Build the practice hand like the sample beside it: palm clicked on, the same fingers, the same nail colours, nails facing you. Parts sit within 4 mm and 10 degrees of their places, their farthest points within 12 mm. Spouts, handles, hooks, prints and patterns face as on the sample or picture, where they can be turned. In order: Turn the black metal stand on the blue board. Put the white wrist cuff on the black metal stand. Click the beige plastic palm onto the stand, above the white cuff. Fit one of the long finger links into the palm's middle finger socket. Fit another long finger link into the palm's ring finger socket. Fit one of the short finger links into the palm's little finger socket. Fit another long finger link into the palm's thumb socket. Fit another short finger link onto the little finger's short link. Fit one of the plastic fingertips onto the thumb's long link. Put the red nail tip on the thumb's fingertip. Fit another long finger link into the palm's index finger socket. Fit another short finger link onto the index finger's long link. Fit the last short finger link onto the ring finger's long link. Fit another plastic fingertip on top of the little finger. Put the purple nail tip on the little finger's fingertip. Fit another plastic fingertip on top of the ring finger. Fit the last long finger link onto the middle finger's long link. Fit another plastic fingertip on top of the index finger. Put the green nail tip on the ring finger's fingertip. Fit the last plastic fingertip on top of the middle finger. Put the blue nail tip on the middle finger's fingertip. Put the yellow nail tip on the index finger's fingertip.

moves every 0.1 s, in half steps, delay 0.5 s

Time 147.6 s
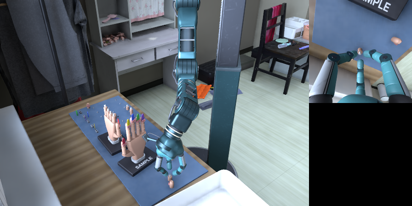C532 R508682424500600500583500556019t500482652i515509652m485509652e529620500

R500500500
hold
hold
Rt500504500i496498500m504498500
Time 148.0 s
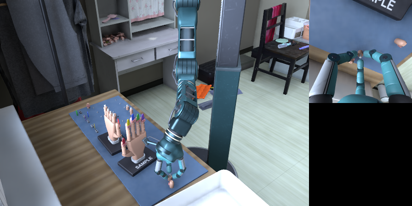C532 R508685424500600500583500556019t500482652i515509652m485509652e529620499

hold
Rt500505500i496497500m504497500
Rt500504500i495497500m505497500
Rt500504500
Rt500504500i495497500m505497500
Rt500501500i498499499m502499499
Rt500503498i494497496m506497496
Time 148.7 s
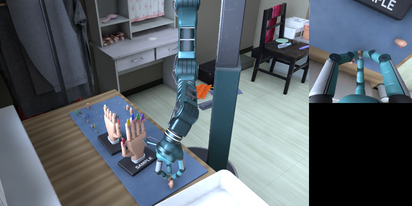C532 R508685424500600500583500556014t500485652i513507653m487508653e529620499

Rt500506496i490495493m510494493
Rt500508495i489494493m511493493
hold
hold
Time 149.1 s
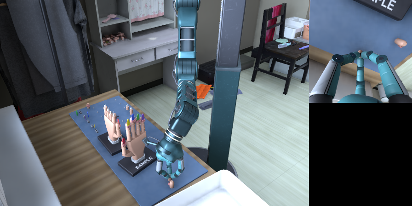C532 R508685424500600500583500556005t500489653i509505653m490506653e529620499

R500478500
R500454500
R500430500500504500500
R498412500500508500500
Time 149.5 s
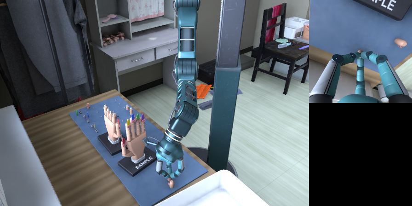C532 R508685424500600500583500556003t500490652i508505652m492505652e529620499

R482400500500514500500
R461402500502518500500
R434414499502520500500
R416428498502522500500
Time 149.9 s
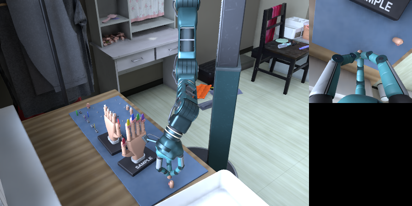C532 R508680424500600500583500556003t500490651i508505652m492505652e529620500

R402440499500522500500
R398450500500522500500
R398456508500522500500
R398458520500522502500
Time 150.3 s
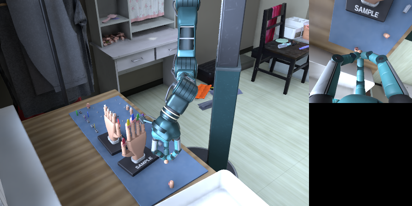C532 R503658424500600500589500546003t500490651i508505652m492505652e525614495

R406462541500522502500
R416468561500520500500
R437476584500520500500
R457484600500522500500
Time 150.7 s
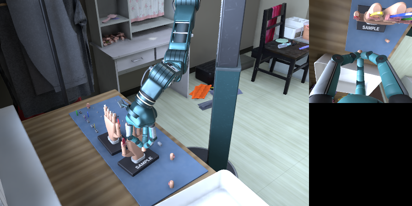C532 R484647424500600500595500532003t500490651i508505652m492505652e516605492

R473492609500522500500
R483496609502520502500
R489500600502518500500
R493504589502516500500
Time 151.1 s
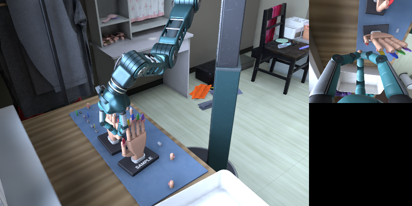C532 R464639432500600500599500517003t500490651i508505652m492505652e505601493

R495510568502512500500
R497514547
R499516525502504500500
R500514508
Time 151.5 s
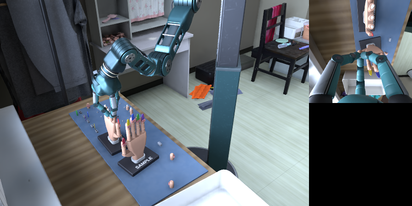C532 R457636455500600499600500501003t500490651i508505652m492505652e501615504

R500508500
hold
hold
hold
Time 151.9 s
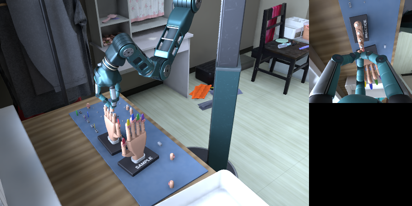C532 R455638471500600499600500491003t500490651i508505652m492505652e501623512

hold
R502504500
R504506499500498498500
R502508500
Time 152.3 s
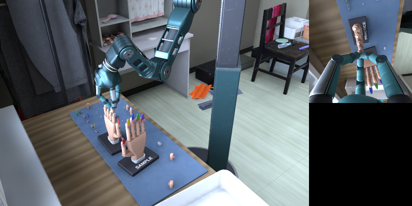C532 R455640471500600500600500491003t500490651i508505652m492505652e501624512

R500508502
R500508502
R500510500
R500516500
R500518500
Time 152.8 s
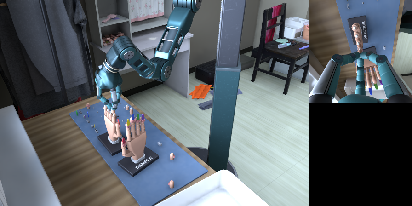C532 R456641471501600500600499491003t500490651i508505652m492505652e501624513

R500516500
hold
hold
R498524500
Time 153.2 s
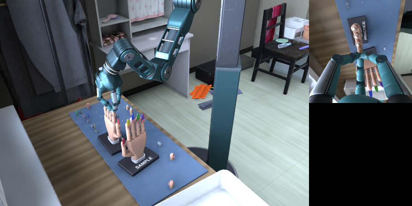C532 R456643471501600500600499491003t500490651i508505652m492505652e502625514

R496534501
R496538501
R496542501
R496540501
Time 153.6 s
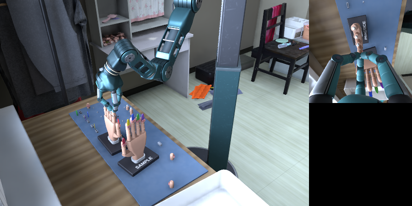C532 R456643471500600499600500491003t500490651i508505652m492505652e502625514

hold
hold
R496516501t500503499i494497498m505497498
R496502501t500501500i499500500m501500500
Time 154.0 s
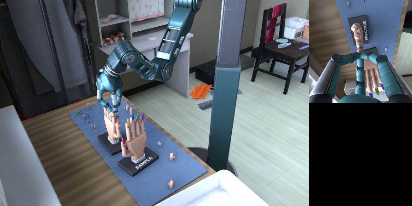C532 R455645471499600499600501491002t500491650i508505651m492505651e502626514

R496498499t500499500i501500500m499500500
R498496500t500499499i501501499m499501499
R500480502498500502500t500498499i502501499m498501499
R501460506496502503500t500498500i502501500m498501500
R504454520489504508500t500496500i504502500m496502500
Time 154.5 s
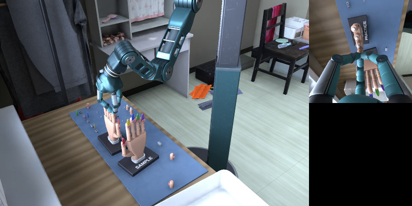C532 R455645471500600499600500492003t500491651i508505651m492505651e502626515

R504460542481508516500t500496501i504502501m496502501
R506482572480514520500t500496502i504502501m496502501
R507500596481520518500
R507514607484522513500t500498501
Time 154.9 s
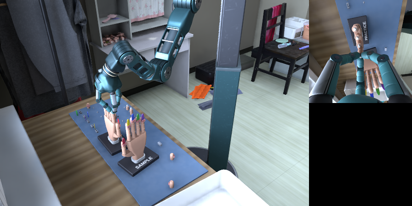C532 R455643471500600500600500491007t500489650i510506651m490506651e501625514

R507524607490522510500
R506536601495522505500
R505546597500524500500
R504554591505524495500
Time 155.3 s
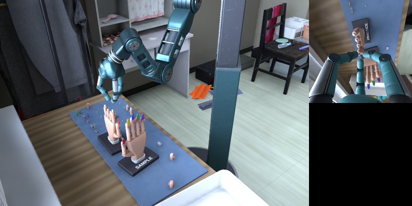C532 R455636479489599488598509485016t500484651i514508652m486508652e503630519

R503560587508522490500
R502566581509522486500
R503570577511524482500
R503574575512524479500
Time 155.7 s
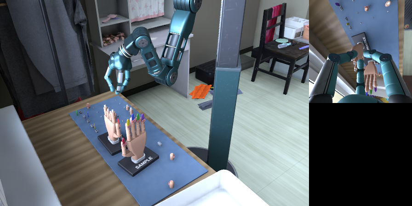C532 R457640502479596481594515468019t500482652i515509652m485509652e510642535

R502574573512522477500
R503570565511520482500
R501560555507516486500
R502550540503512493500
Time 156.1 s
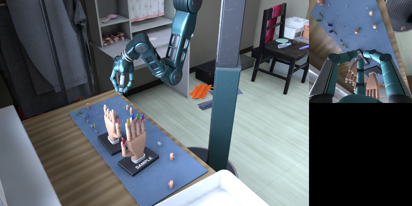C532 R458653521482598489588510453019t500482652i515509652m485509652e516648548

R501540526502508500500
R500528512500504502500
R501516504
R500506500
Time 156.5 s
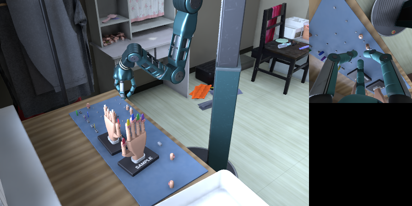C532 R459669537497600498579501439019t500482652i515509652m485509652e520650556

hold
hold
R500500500
hold
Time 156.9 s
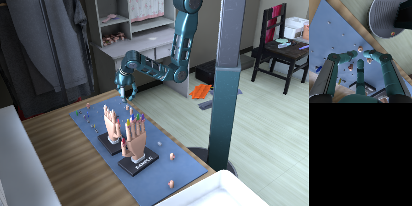C532 R459678543500600500575500434019t500482652i515509652m485509652e524651559

hold
R500512500
R500524498
R500528500
R500524500502500500500
R500518500
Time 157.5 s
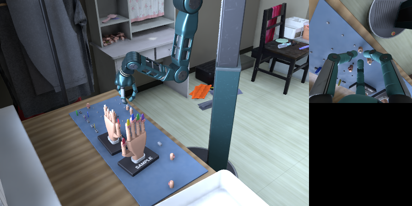C532 R459679543500600500575500434019t500482652i515509652m485509652e525651560

R500510500500500500500
R500506500
hold
hold
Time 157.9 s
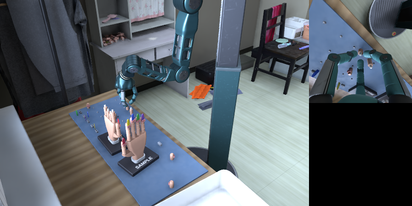C532 R459683543500600500575500434019t500482652i515509652m485509652e526651561

hold
hold
Rt500505500i496498500m504498500
hold
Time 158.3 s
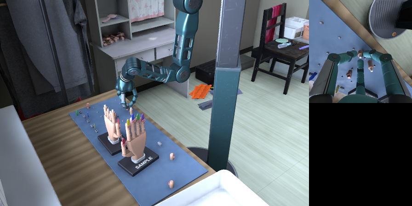C532 R459686543500600500575500434019t500482652i515509652m485509652e527651561

Rt500505500i496498500m504498500
Rt500505500i496498500m504497500
Rt500505500i496498500m504498500
Rt500505500i496497500m504497500
Rt500500499i499500500m503498500
Rt500504498i495497497m505497497
Rt500507496i491495494m509495494
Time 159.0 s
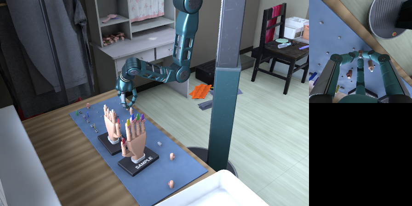C532 R459685543500600500575500434011t500487652i512507652m488507652e527651561

Rt500510495i488493492m511494492
Ri489494493
Rm510494494
Rt500508496
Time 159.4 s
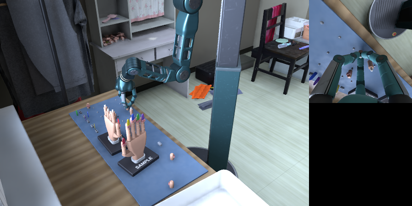C532 R459685543500600500575500434006t500490653i510506653m491505654e527651561

hold
hold
hold
R500478500
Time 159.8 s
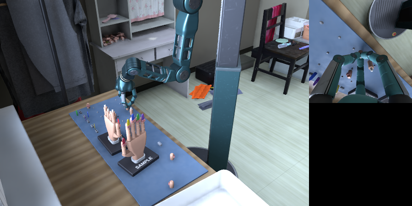C532 R459685543500600500575500434003t500491652i509505652m491505652e527651561

R500456498
R496438482500494500500
R495426462500488500500
R491418445498480509500
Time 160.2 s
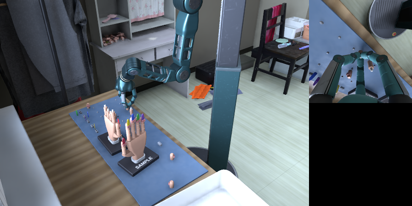C532 R459685543500600500575500434003t500491652i509505652m491505652e527651561

R491418434493476516500
R490420431491474518500
R490420427490474520500
R489424423491474516500
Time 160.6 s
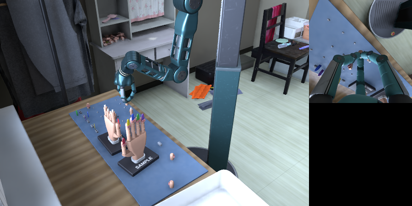C532 R459675541500600500577500436003t500491652i509505652m491505652e523651559

R488430417494474511500
R484440411497474505500
R483448405500474502500
R482460400504474497500
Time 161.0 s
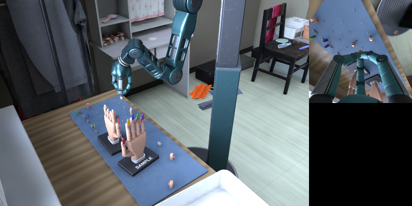C532 R456657526488599495587507451003t500491652i509505652m491505652e516648551

R484472399507476493500
R484482407510478488500
R484490422513482483500
R489502443513488485500
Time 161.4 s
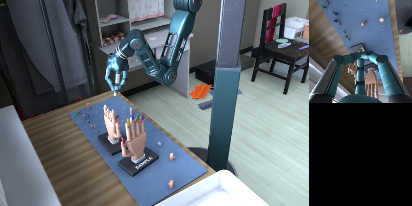C532 R453643508483598489594512468003t500491652i509505652m491505652e508643539

R493510463510492488500
R496514482505496493500
R499512496
R500508502500500500500
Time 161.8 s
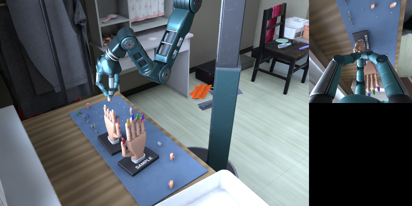C532 R450637487492599493599507485003t500491652i509505652m491505652e501632524

hold
R500500500
hold
hold
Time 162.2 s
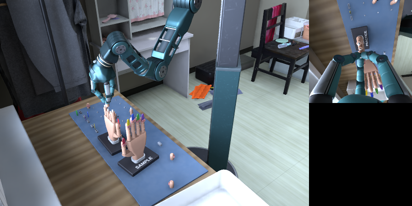C532 R448639480500600500600500491003t500491652i509505652m491505652e497625517

R498506500
R498512500
R500514500
R500512500
R500514500
R500518500
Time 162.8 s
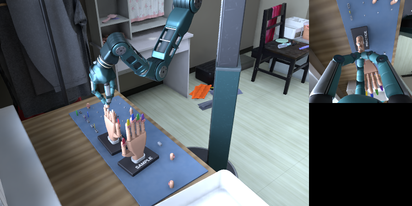C532 R448640480500600500600500491003t500491652i509505652m491505652e497626518

hold
hold
hold
R498524500
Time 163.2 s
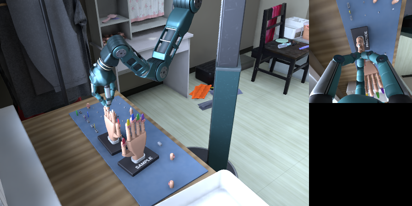C532 R448643480500600500600500491003t500491652i509505652m491505652e498627518

R498536500
R498540500
R498542500
R498538500
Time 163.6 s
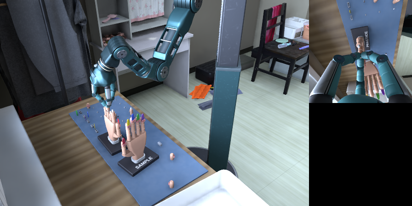C532 R448643480499600499600501491003t500492652i509505652m491505652e498627519

hold
hold
R498518500t500504498i494497497m506497497
R498500500t500501500i499500500m501500500
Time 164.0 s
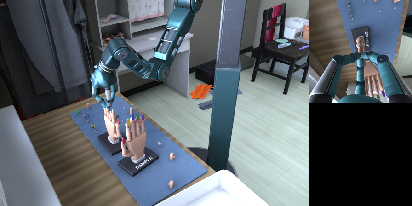C532 R448645480499600499600501491003t500492652i509505651m491505652e498628520

R498498498t500499500i501500500m499500500
R500494500t500498500i501501500m498501500
R502478502t500498500i502501500
R504458501496500503500t500497500i502501500m498501500
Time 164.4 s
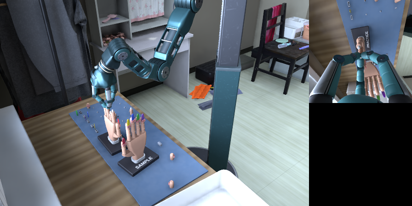C532 R448645480498600498600501491003t500492652i509505651m491505651e499628520

R516446499492496510500t500490500i508505500m493504500
R534444495487492515500m493504500
R566464491485482515500t500493500
R593486488486474513500i502501501m497502501
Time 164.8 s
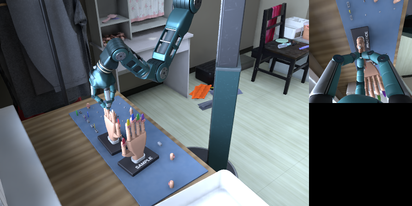C532 R448645480500600500600500491007t500490652i511506652m490506652e498628519

R605502485490468510500
R605508483493466507500
R600512480498466502500
R597516473502468500500
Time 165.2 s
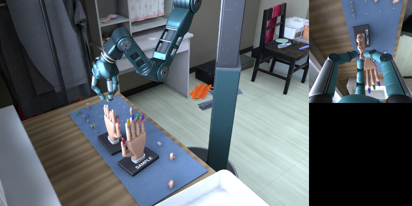C532 R451634480494600494600506493021t500481652i517510651m485509652e499627517

R590524462507468496500
R586534450513466493500
R573540439520466490500
R560546431524466489500
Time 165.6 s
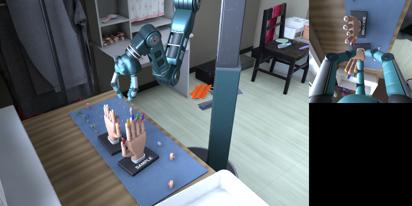C532 R472633476487598483598515515026t500479652i519511652m482511653e513635520

R546552424519466492500
R535556420509466496500
R526558417504468499500
R520560416500466500500
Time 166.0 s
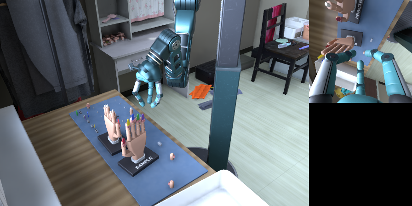C532 R493638468493599486591512539026t500479652i519511652m482511653e523637520

R514560416498466498500
R510562415498466498500
R508562415496468501500
R508560419496470501500
